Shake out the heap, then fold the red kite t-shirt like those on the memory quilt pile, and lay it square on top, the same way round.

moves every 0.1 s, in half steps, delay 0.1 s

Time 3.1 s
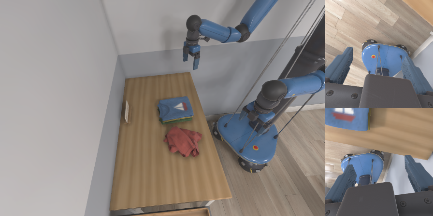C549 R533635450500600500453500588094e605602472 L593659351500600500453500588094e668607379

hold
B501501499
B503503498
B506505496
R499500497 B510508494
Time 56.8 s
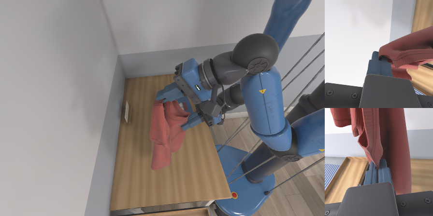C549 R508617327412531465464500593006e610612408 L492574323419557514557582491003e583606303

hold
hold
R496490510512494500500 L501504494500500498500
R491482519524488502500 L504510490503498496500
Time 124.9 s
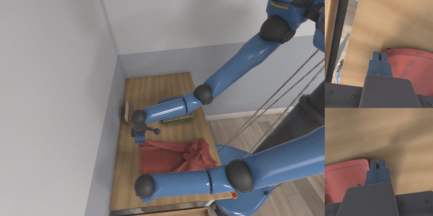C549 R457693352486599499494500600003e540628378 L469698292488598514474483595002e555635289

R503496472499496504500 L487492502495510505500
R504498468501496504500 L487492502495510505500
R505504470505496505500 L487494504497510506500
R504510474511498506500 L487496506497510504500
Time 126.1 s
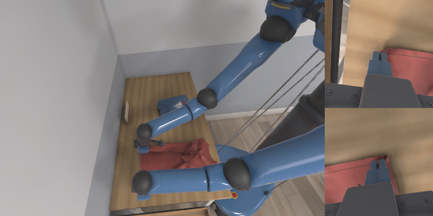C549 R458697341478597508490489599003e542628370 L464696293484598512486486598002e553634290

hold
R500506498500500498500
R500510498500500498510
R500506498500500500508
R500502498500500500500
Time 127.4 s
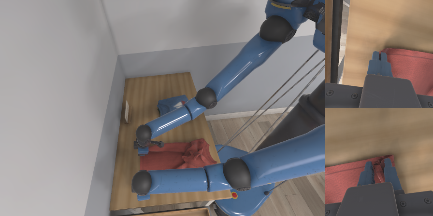C549 R458698341479597508490489599022e541626370 L464696293485598512486486598002e553634290

R502480498
R504466499
R506454499
R506452499500500500497
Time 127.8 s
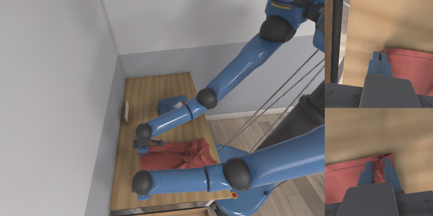C549 R458694340479597508490489599022e542627370 L464696293485598512486486598002e553634290

R509458506498500502497
R512466514497500506496 L500496502
R515474529495500505500 L501484506496502501500
R517474540495500505500 L500472512491504503500
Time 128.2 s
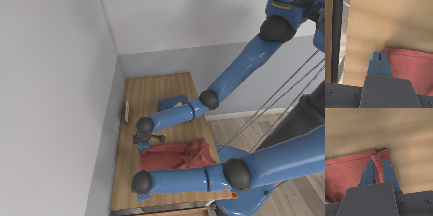C549 R460685342477597507490491599018e546632372 L464696293485598512486486598002e553634290

R523474553495500505500 L501466520489506504500
R528476562497500506497 L498464526489506504500
R530478570497500506500 L496474532489504502500
R531480577497500506500 L495484538489500502500
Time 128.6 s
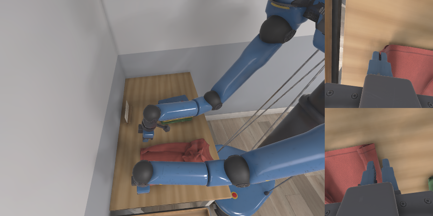C549 R465679353472596503491494599015e554641380 L464690297482598506490492599002e554635293

R533484579495500505500 L495492540491500505500
R537486581495500505496 L495496542491500505500
R538486584497500506500 L496504544489500504500
R537488581497500506500 L496510544487500504500
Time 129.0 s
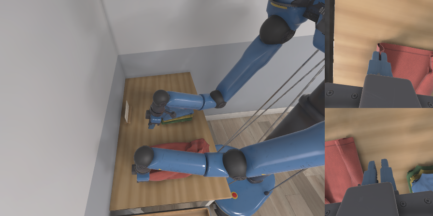C549 R473675370468595500491497600011e563649389 L463687306480598499491499600002e554635299

R535492577497500506500 L497520540485500504500
R536496573497500506500 L496526534485500504500
R537498569497500504500 L498528526486500502500
R537500569500500502503 L499528520486500500500
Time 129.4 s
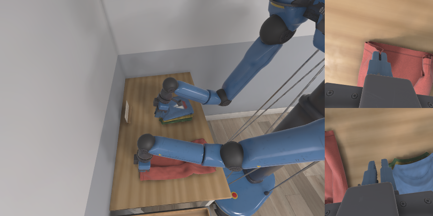C549 R481673387464593497490500600011e574654397 L462692314477597488490510599002e554633306

R537502567500500502500 L498530514488502500500
R537502567 L500530510488502500500
R539502568 L499518504492500499500
R541502568502500502496
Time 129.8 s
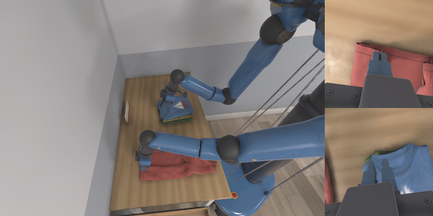C549 R489674402462592496490500600014e582656401 L462698318478595479491520598002e551629310

R543504570
R545504571 L502498500
R545506571
R545508571500500502500
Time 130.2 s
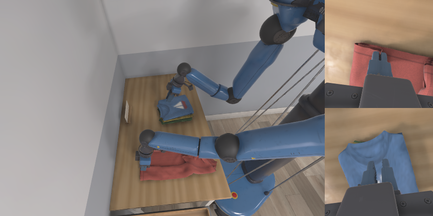C549 R498674418461592496490500599014e590658404 L462699318478595478491521597002e550628311

R544510573
R546512573
R548514571502502502500
R550516572
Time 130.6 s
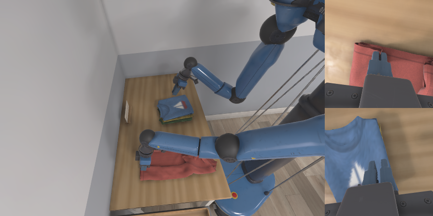C549 R508677434460591495490500599010e596658405 L462699318478595478491521597002e550628311

R550516574
R547516569500500500500
R529512542
R510506514
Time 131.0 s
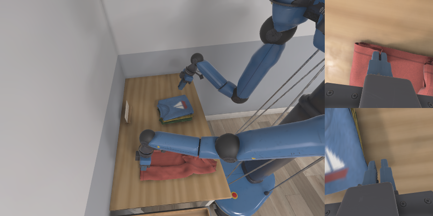C549 R519680449458591496490500600010e599659405 L462699318478595478491521597002e550628311

hold
hold
hold
R500498500
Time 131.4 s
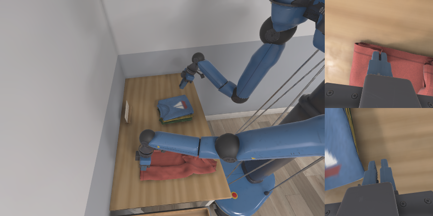C549 R520681451459591496490500600010e599659405 L462699318478595478491521597002e550628311

L500502502
L499506504500498502500
L499506506500498502510
L499504504500500500508
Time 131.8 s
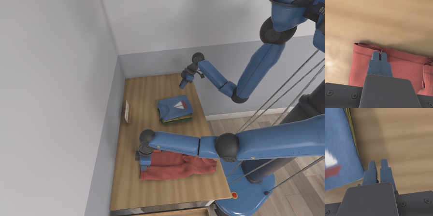C549 R520681451459591496490500600010e599659405 L461700318478595478490521597002e550628311

hold
hold
L500500500500500500508
hold
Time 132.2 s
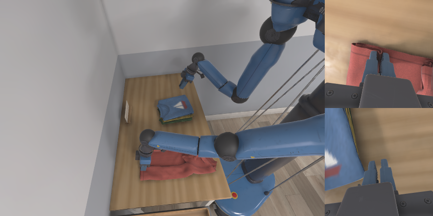C549 R520681451459591496490500600010e599659405 L461700319478595478490521597010e550627311

hold
hold
hold
hold
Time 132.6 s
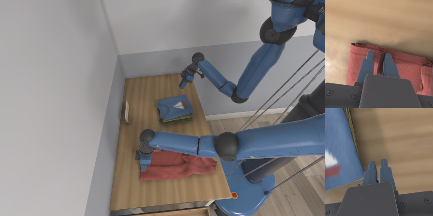C549 R520681451459591496490500600010e599659405 L461700319478595478490521597020e550627312

L502498500
hold
L502488502
L501468504
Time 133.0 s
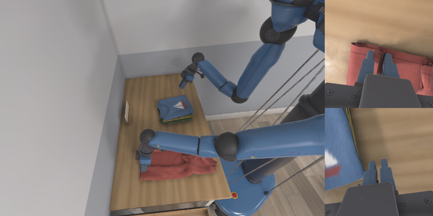C549 R520681451459591496490500600010e599659405 L461700319478595478490521597020e550628312

R500500500 L503454507
R500504500500500498500 L505450509
R500508498501500496500 L508458512502500498503
R499512496501500496500 L513476517509500495500
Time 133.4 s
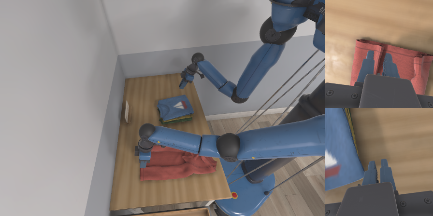C549 R520681451460591496490500600010e599659405 L462690321478595478490520597020e552630312

R497516495501500496500 L518488523513500494507
R497520493501500496500 L523492530513498494500
R497522493501500496500 L532494538513498494503
R497524493501500496500 L539494543515500495500
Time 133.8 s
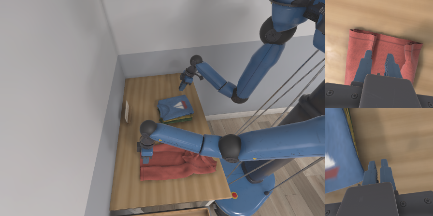C549 R519685450462593496490500600010e599659404 L467687327482597486490512599030e554631312

R497528491501500496500 L544496548515500495504
R495530491501500496500 L548498553515498495500
R497522493 L537498543511498496500
R498508498500500498500 L519500520505500497500
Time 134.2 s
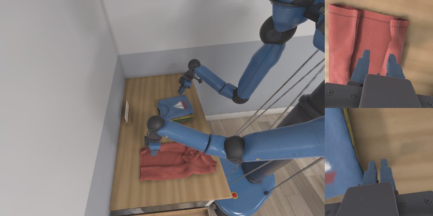C549 R518692448465594497490500600010e600659404 L476687338485599497490501599034e559636313

hold
hold
R500500500
hold
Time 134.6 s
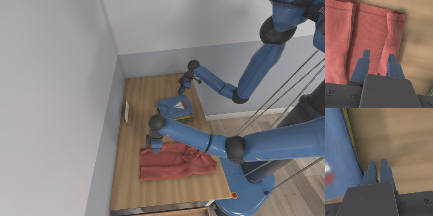C549 R518692448466594497490500600010e600659404 L477687339486599498490500599034e561637313

R500500498 L498500502500500500496
R501500492 L479510504
R502500486 L460522509500500500492
R503500484 L458526509
R500500486 L466528506502502500500
